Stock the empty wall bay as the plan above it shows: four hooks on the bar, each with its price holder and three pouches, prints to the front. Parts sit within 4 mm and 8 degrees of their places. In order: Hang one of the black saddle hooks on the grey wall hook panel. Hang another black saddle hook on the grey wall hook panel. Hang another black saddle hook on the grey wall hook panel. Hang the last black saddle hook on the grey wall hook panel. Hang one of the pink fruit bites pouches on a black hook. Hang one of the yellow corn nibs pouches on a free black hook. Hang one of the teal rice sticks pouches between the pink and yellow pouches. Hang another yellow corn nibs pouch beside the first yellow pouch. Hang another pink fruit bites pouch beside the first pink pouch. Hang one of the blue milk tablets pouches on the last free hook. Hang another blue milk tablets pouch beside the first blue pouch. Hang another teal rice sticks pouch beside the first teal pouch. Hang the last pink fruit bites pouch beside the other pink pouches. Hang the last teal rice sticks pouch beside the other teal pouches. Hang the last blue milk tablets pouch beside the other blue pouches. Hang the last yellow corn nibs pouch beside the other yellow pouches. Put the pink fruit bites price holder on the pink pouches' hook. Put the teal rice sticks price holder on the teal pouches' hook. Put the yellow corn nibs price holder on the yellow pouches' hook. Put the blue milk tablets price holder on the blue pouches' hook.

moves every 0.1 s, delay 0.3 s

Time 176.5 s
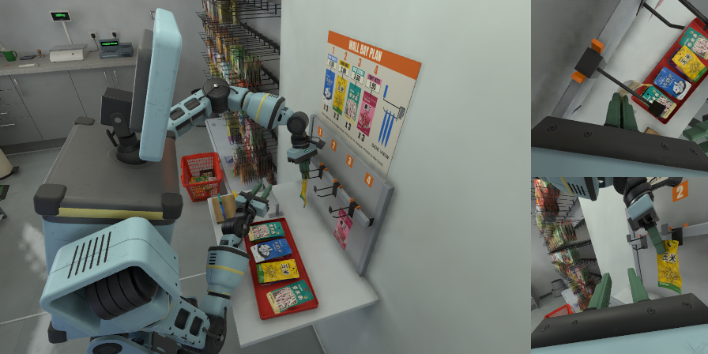C536 R500664458545488589589500455030e460698338 L538667468517596479421500438002e456595498

L504501498501501497500
L505501498501501496500
L507501500502502494500
L509500502503503492500
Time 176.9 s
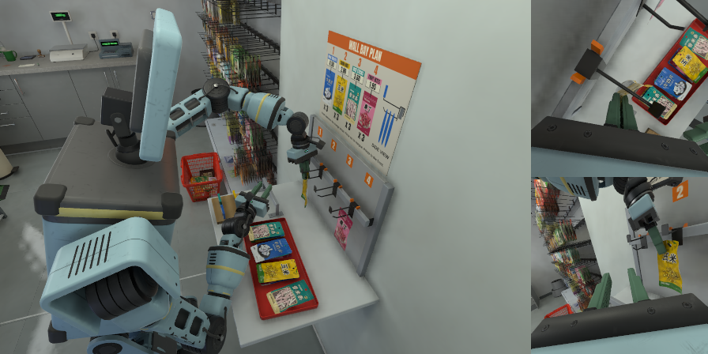C536 R501664458545488589589500455030e460698338 L539667468518596479421501438002e456595498

L509500503504505491500
L508500504504505491500
L507499503503505493500
L505499502502504495500
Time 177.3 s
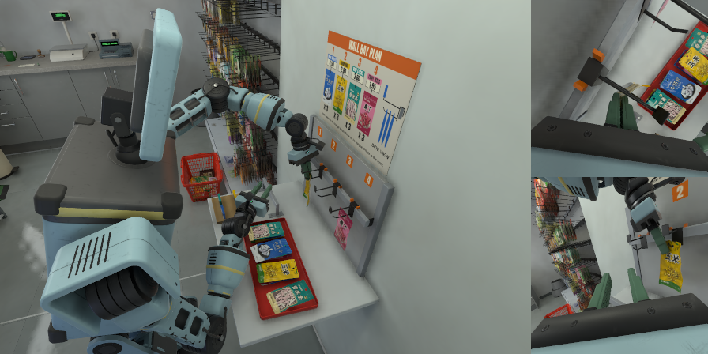C536 R501664458545488589589500455030e460698338 L542667467526595481420510441002e456595498

hold
hold
L500500500
hold
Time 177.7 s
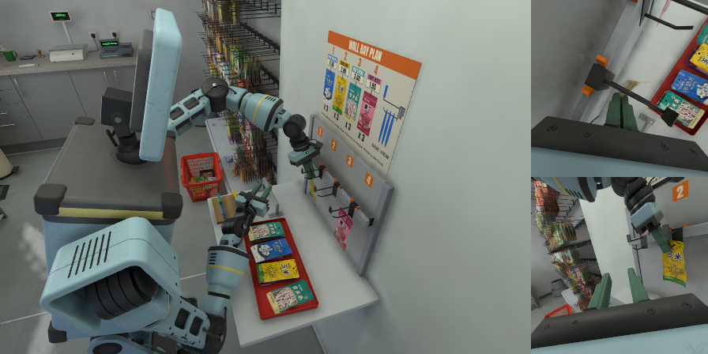C536 R501664458545488589589500455030e460698338 L545667469534592483418521447002e455595500

hold
hold
hold
R501501499500500501495 L501500500500500499500
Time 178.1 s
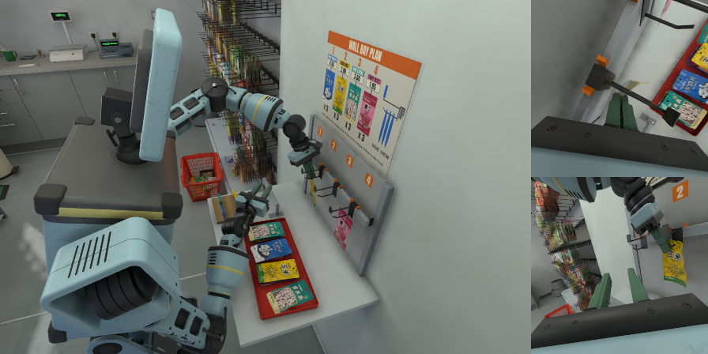C536 R501664458545488589589500455030e460698338 L545667469535592483418522448002e455595500

R504503490497500504500 L503500501501499496500
R507506478492501509500 L505500502502498493500
R511511462486501517500e530492468 L506500502502498491500
R514517450481501523500e535487462 L505500502502498491510
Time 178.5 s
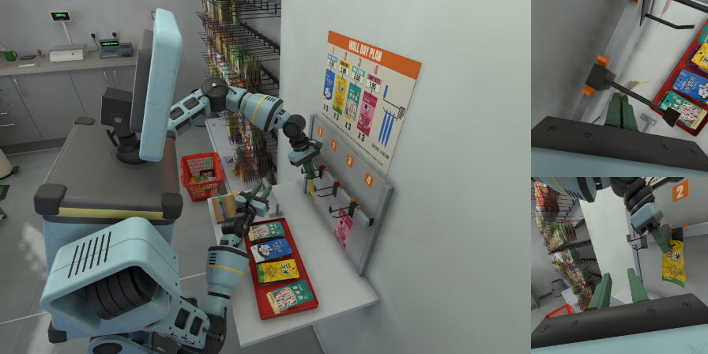C536 R501664458545488589589500455029e460698338 L545667469535592483418522448002e455595500

R515521444479502526500e535484462 L503500501501499494506
R515522442477504526500e531482467 L500500500501500498503
R515525441476506526500e527482473 L498501499
R516527441476508526500e523481478 L498500498500500500506
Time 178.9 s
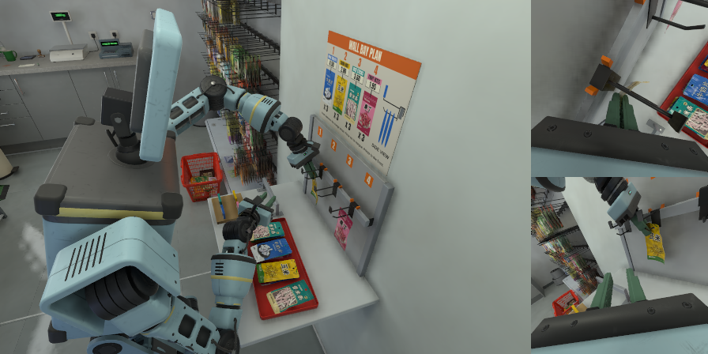C536 R505669443545516588587512453025e472695326 L547667470546588487422533446008e453593501

R516530442475509526500e520483483 L497502498
R516531442474510526500e518483488 L497501499
R516534443473512525500e516485491 L496498500
R516534444472513523500e516485493 L495492501
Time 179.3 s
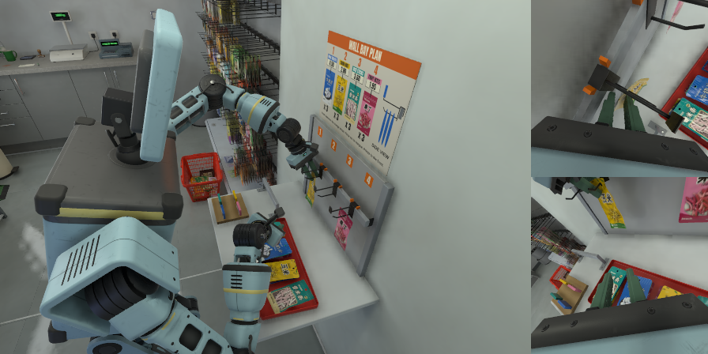C536 R512680418537559571576525440025e483688313 L547668469548587488423535446017e453592501

R515535446472514521500e522476489 L492486502
R514535449472514519500e528468485 L491483502
R512528459477512514500e523471489 L492485502
R509519472484508509500e515481495 L494491502
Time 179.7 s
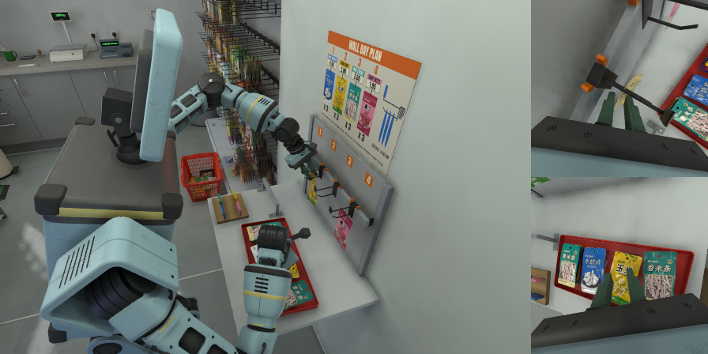C536 R518692396521588542558523422025e490681308 L545667469548587488423535446017e451591502

R505509486492504505500e507490498 L497494501
hold
hold
hold
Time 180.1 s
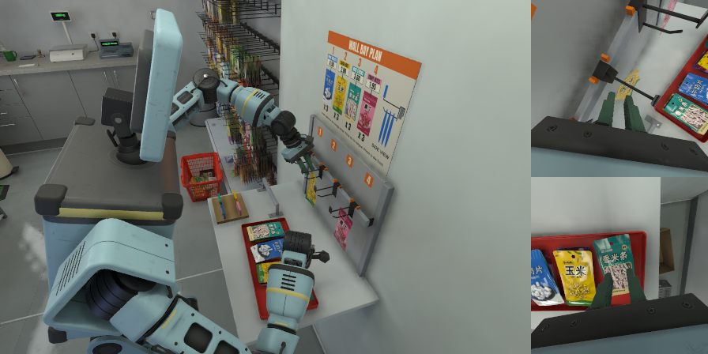C536 R524706376502600502538501408025e499670303 L542660470548587488423535446017e447587503

hold
hold
hold
hold
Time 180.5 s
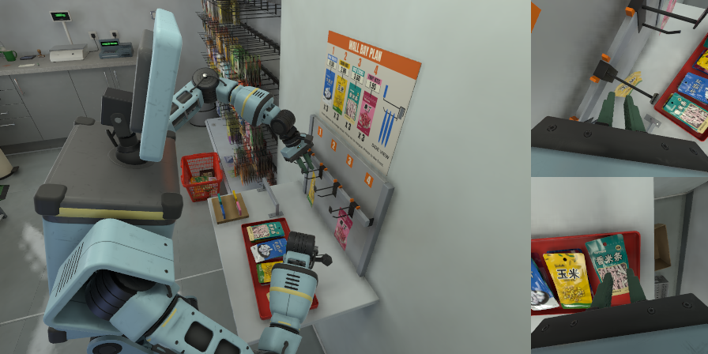C536 R524707375500600500537500407025e500669303 L542660470548587488423535446017e447587503

hold
hold
hold
hold
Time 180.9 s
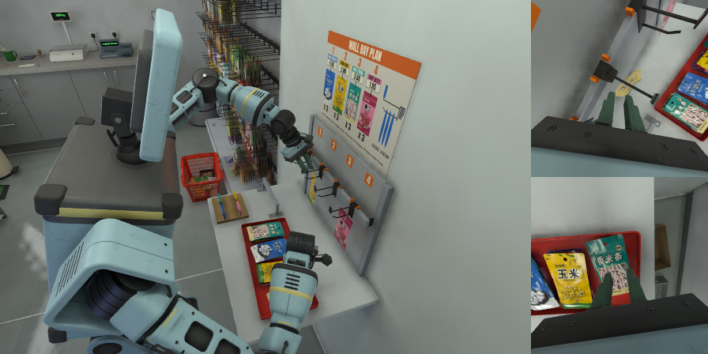C536 R524706375500600500537500407025e500669303 L542660470548587488423535446017e447587503

R501506499e502496496
R502512497e503493492
R504518494e499496491
R504521493500499500500
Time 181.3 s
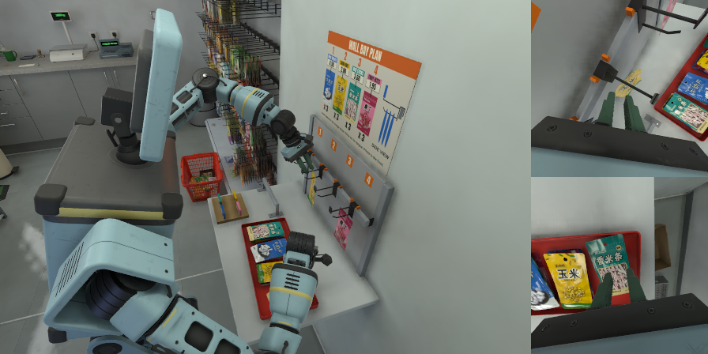C536 R524707375500600500537500407025e500669303 L542660470548587488423535446017e447587503

R502520495
R500515498
R500509500
R500505500
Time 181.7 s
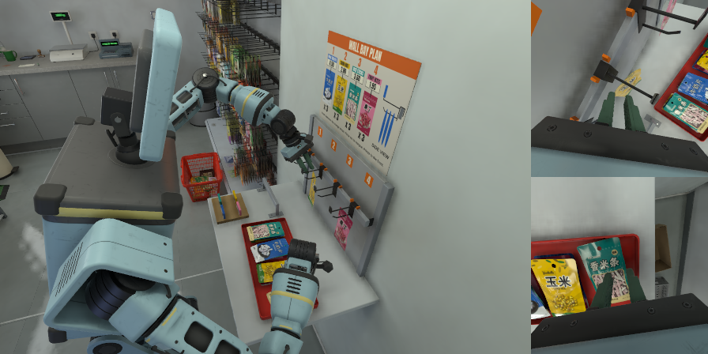C536 R525714373500600500538500407025e499668301 L542659470548587488423535446017e447587503

R500503500
hold
hold
R500501500500500500488
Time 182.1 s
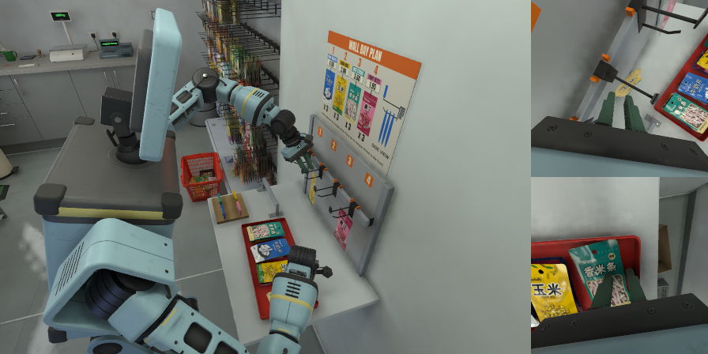C536 R525718373500600500538500408025e498669300 L542660470548587488423535446017e447587503

L500500500
hold
hold
R500501499500500500494
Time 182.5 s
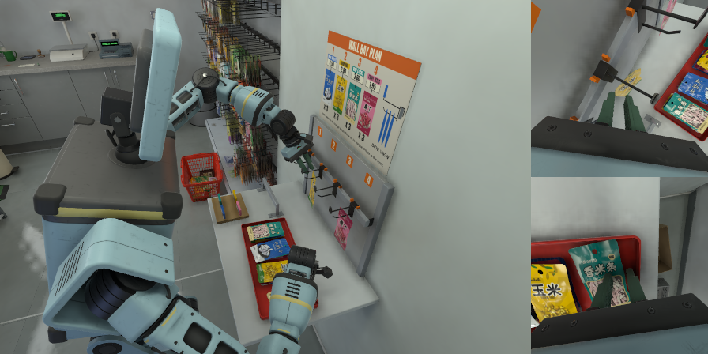C536 R525718373500600500538500408024e498669300 L542660470548587488423535446017e447587503

R500500499
hold
hold
R500500500500500500495
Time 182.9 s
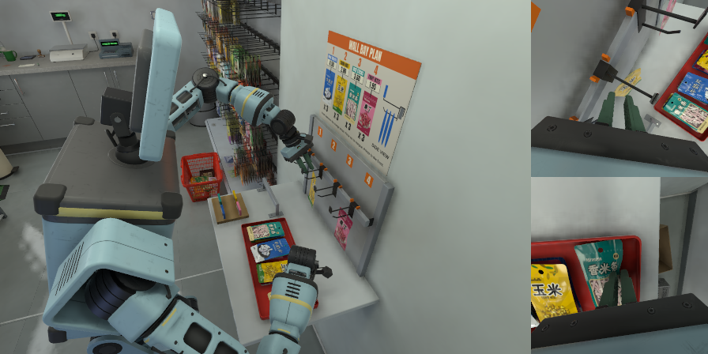C536 R525718373500600500538500408005e498669300 L542660470548587488423535446017e447587503

hold
R500500500
hold
hold
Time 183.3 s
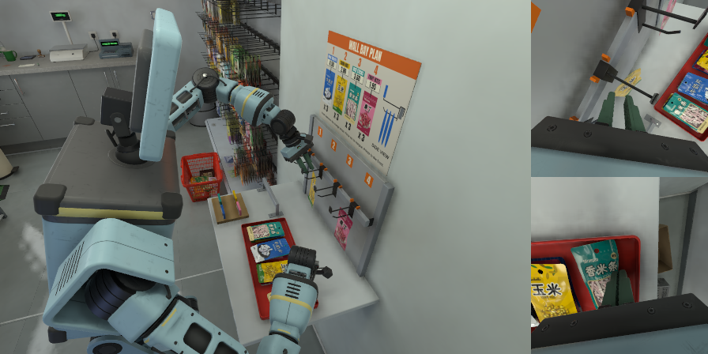C536 R525718373500600500538500408002e498669300 L542660470548587488423535446017e447587503

hold
R500493500
R500485500
R501476501501500499500
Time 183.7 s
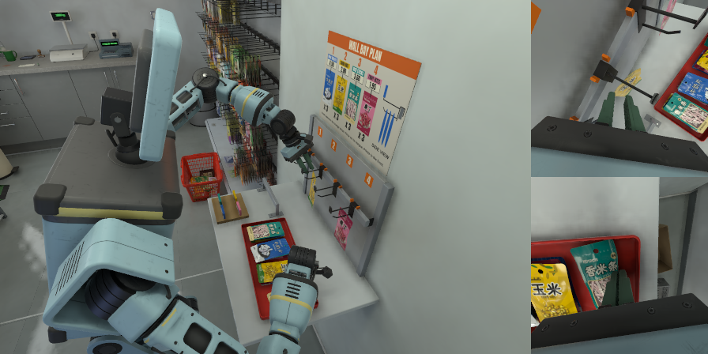C536 R525718373500600500538500408002e498669300 L542660470548587488423535446017e447587503

R501470502503499498500
R501468504510496495500
R501472506517494492500 L499499500
R501474509522492488500 L497492499
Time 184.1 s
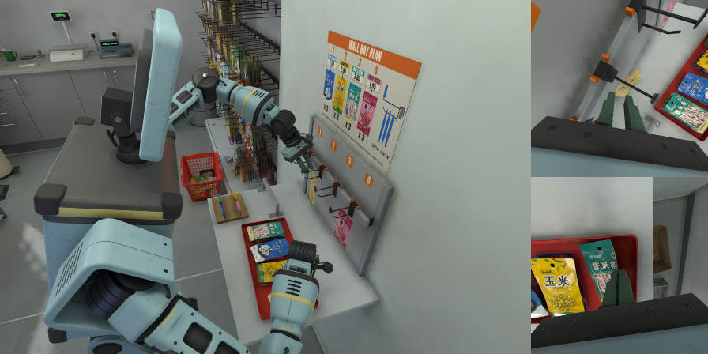C536 R525710373501600502538501408001e499667300 L542660470548587488423535446017e447587503

R501475512525490485500 L494482499
R500475515526489483500 L489469497
R499475517526490482500 L484463493500501500500
R498474519525491481500 L479467483502506498500
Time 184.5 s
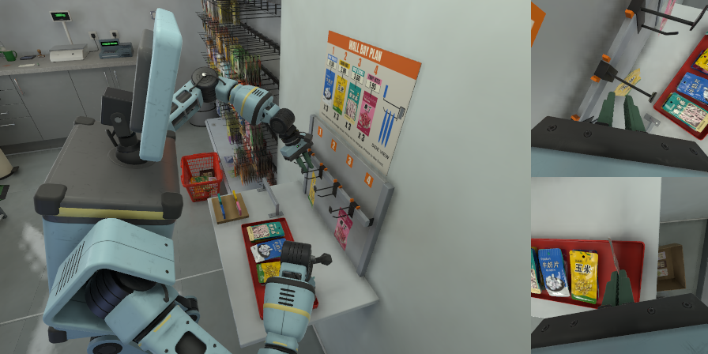C536 R526698376513595528549518415001e497664290 L541657470548587488423535446017e446587504

R497475520524491480500 L474478471503510497500e485493506
R496474523524492478500 L473490460504512496500e491497504
R495475525524493478500 L472499453504513496533e496493498
R493474528523494477500e477525504 L473505448504513496500e504496495
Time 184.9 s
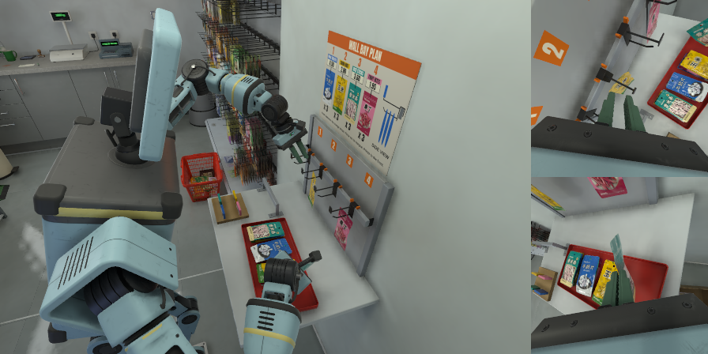C536 R525687383529572563567532433001e488664277 L533643465549586487421537451017e439581505

R491476528521495478500e477530512 L475508449503511496500e509500493
R493483522515497484500 L483507464502508497500
R496490514509499490500 L491504480
R497494510505499494500 L495503488500503500500
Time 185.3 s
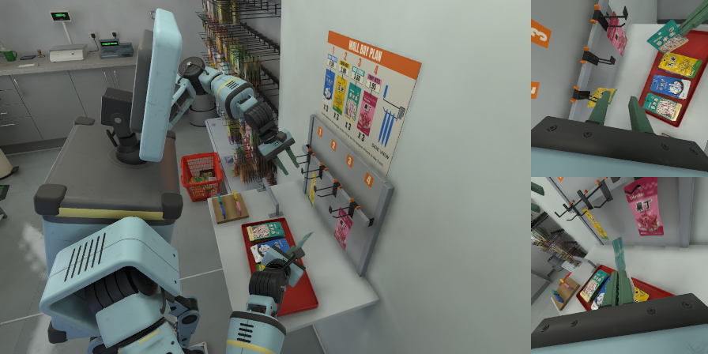C536 R522676394539534585583527451001e479671275 L521643444552584483416545469041e437579505

R497495508505499495500 L495504488501503499500
R497495508505499494500 L493505484501503500500e511518504
R497495508504500494500 L493504484501503500500e518548516
R498495509504500495500e497507507 L496503490e518558516
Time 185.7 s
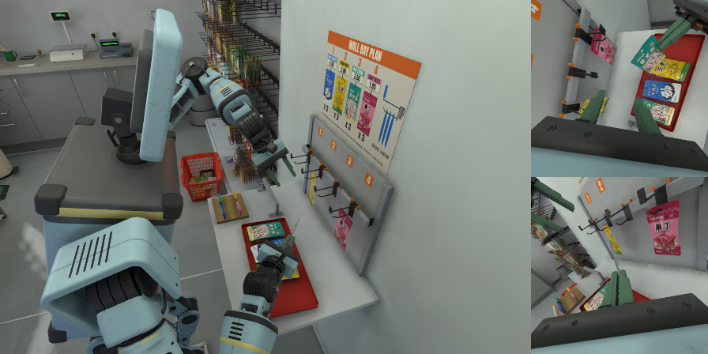C536 R520671401541517590588520456001e473679279 L517645435552583480416548475050e440578503

R498494509505499495500e499504506 L497502493500501499500e514546509
R496494510505499493500e497507509 L495503488501502498500e515540502
R494492513506500491500e494512514 L492505481501503498500e519544496
R495492513506500492500 L493505482501503499500e517539493
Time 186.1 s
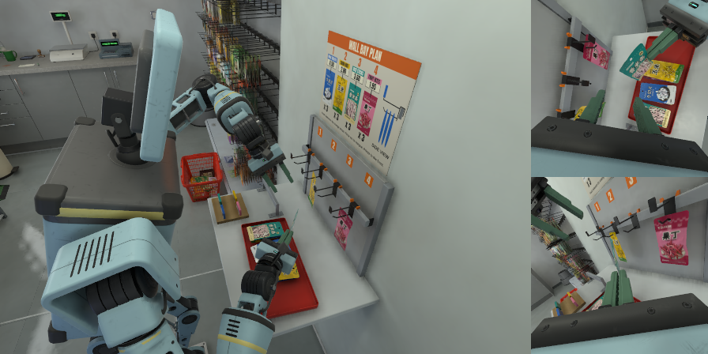C536 R519669404542507591589516458001e471683282 L515646429552583480415548479050e447593506

R497496508 L497503491e509521495
hold
hold
hold
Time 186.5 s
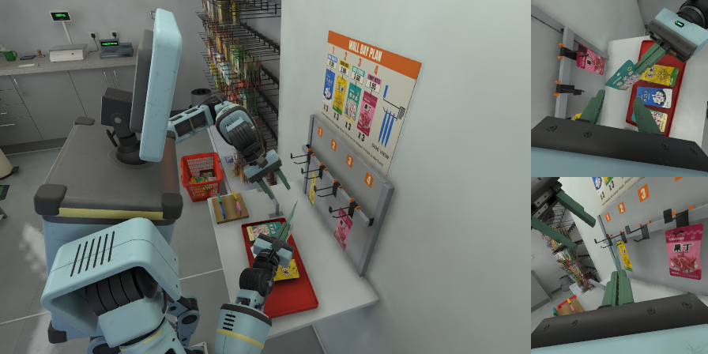C536 R517666409541495591591510459001e470687288 L512648423553582479415550483050e454611505

hold
hold
hold
hold
